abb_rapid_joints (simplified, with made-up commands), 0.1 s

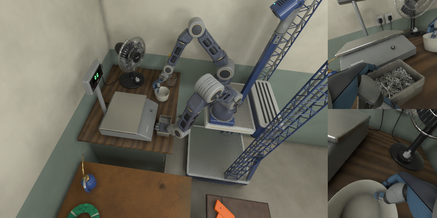R joints 9 39 16 122 9 -6 23, 668 -46 928, -14 45 -88, 89 -33 -31, 0, tips 13 35 105, 17 47 105, 3 45 106, -11 40 103. L joints 47 43 6 129 95 43 -123, 573 261 929, 1 -54 -84, -100 -1 -1, 81, tips 8 11 102, 18 -89 104, 2 -84 106, -12 -95 100. Torso joints 611. Camera 541 921 1946, 4 -62 -78, -99 -13 5
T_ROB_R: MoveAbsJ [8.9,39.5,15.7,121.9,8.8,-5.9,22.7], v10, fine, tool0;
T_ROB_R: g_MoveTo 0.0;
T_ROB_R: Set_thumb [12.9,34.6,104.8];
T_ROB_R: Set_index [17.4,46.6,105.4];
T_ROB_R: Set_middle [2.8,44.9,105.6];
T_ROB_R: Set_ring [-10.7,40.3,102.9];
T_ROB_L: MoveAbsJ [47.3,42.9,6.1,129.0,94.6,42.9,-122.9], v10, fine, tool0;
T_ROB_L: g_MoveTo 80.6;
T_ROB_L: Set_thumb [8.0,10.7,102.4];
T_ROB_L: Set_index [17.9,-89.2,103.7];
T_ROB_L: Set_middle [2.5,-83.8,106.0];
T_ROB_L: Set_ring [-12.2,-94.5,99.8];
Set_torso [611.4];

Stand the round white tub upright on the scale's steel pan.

T_ROB_R: MoveAbsJ [8.9,39.3,15.7,122.0,8.8,-5.8,22.7], v10, fine, tool0;
T_ROB_R: Set_thumb [13.6,47.2,100.1];
T_ROB_R: Set_index [17.0,40.4,102.7];
T_ROB_R: Set_middle [3.5,41.1,103.7];
T_ROB_R: Set_ring [-10.6,38.9,102.3];
T_ROB_L: MoveAbsJ [47.2,43.4,6.0,128.6,94.1,42.8,-122.0], v20, fine, tool0;
T_ROB_L: g_MoveTo 69.4;
T_ROB_L: Set_thumb [-0.1,-11.3,104.4];
T_ROB_L: Set_index [17.7,-78.5,106.6];
T_ROB_L: Set_middle [2.9,-65.0,105.0];
T_ROB_L: Set_ring [-12.7,-91.3,101.1];
